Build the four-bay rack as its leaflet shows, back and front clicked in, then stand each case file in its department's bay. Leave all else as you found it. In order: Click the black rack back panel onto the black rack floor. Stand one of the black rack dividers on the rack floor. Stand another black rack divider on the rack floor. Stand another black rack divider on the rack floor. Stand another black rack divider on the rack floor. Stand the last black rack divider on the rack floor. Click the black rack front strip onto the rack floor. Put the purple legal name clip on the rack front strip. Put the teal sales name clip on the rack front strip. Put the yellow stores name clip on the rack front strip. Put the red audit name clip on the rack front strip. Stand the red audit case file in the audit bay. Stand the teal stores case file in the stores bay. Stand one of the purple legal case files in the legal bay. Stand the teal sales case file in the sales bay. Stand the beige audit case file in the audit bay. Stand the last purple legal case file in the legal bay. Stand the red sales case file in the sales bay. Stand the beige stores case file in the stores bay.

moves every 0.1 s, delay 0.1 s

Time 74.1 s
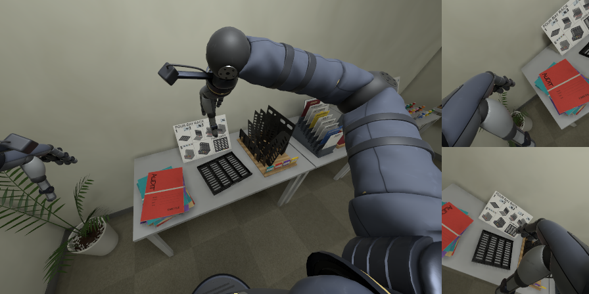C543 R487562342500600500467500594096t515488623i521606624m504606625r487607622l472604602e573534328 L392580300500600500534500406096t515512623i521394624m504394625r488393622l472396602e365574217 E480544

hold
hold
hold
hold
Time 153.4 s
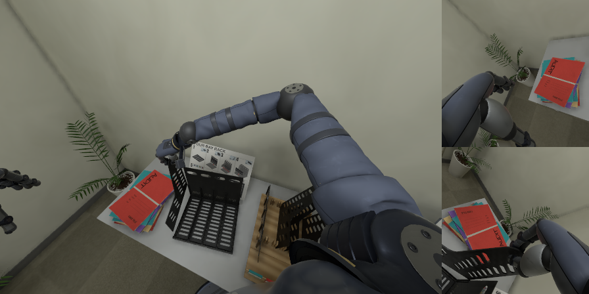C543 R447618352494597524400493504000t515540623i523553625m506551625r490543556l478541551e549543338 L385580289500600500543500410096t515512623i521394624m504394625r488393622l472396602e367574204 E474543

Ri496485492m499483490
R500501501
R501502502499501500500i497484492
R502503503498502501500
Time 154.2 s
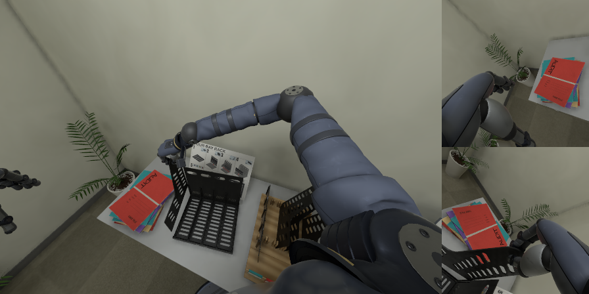C543 R448619353493597522401492507000t514540623i523552625m506551625r490543556l478541551e549545338 L385580289500600500543500410096t515512623i521394624m504394625r488393622l472396602e367574204 E474543

R501503503499502501500
R501503503499502501500
R501503504499502501500
R501503504499502501500
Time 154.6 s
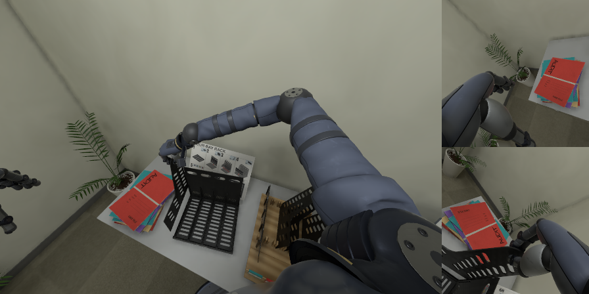C543 R448621355493598520401491510000t514540623i523552625m506551625r490543556l478541551e550546338 L385580289500600500543500410096t515512623i521394624m504394625r488393622l472396602e367574204 E474543

R501502503498502500500
R501502502
hold
R500500500
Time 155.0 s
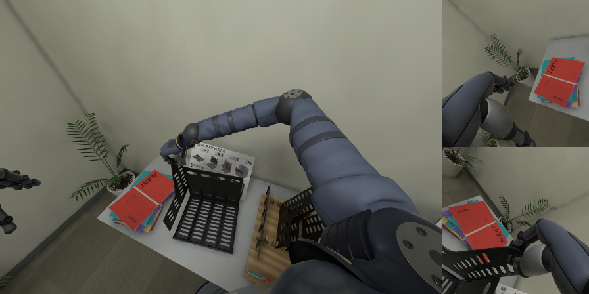C543 R449622356493598519401491512000t514540623i523552625m506551625r490543556l478541551e550547338 L385580289500600500543500410096t515512623i521394624m504394625r488393622l472396602e367574204 E474543

hold
hold
hold
hold
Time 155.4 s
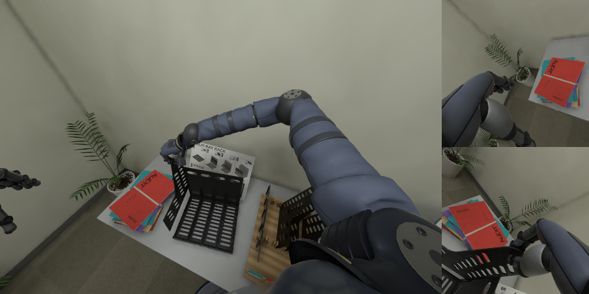C543 R449622356493598519401491512000t514540623i523552625m506551625r490543556l478541551e550547338 L385580289500600500543500410096t515512623i521394624m504394625r488393622l472396602e367574204 E474543

R500499499
hold
R500499500
R500499500
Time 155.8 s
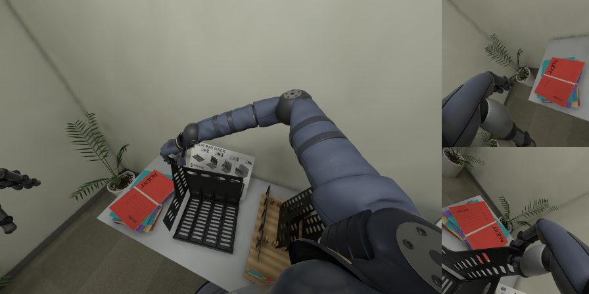C543 R448622356493598519401491512000t514540623i523552625m506551625r490543556l478541551e550547338 L385580289500600500543500410096t515512623i521394624m504394625r488393622l472396602e367574204 E474543

Rm498482489
R500499500500500501500
R501499500501501501500
R501499500501502502500
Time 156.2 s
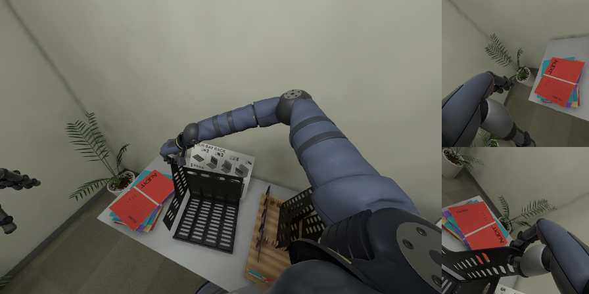C543 R448622356493598519401490513000t514540623i523552625m507551625r490543556l478541551e550547338 L385580289500600500543500410096t515512623i521394624m504394625r488393622l472396602e367574204 E474543

R501499501501502502500
R502499502502502502500
hold
hold
